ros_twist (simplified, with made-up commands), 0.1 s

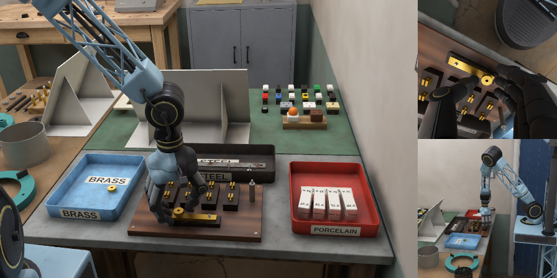R 462 -181 48, 0 1 -100, -47 88 1, 34, tips 0 -30 175, 30 27 178, 0 27 179, -30 27 178. Camera -278 -450 686, 84 20 -50, 20 -98 -6

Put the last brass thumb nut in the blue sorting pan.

twist: {linear: {x: -0.004, y: -0.008, z: -0.015}, angular: {x: 0.00, y: 0.00, z: 0.00}}
gripper: {position: 0.030}
thumb: {thumb_x: 0.000, thumb_y: 0.017, thumb_z: 0.000}
index: {index_x: 0.000, index_y: -0.031, index_z: 0.001}
middle: {middle_x: 0.000, middle_y: -0.051, middle_z: -0.009}
ring: {ring_x: 0.000, ring_y: -0.027, ring_z: 0.006}
